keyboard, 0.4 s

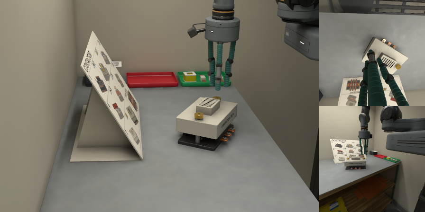R 188 435 1334, 0 100 0, 74 0 -68, 34. Base. Camera 1427, 0 36 93, 100 -1 0

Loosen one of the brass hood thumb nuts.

> a3 f40 s4
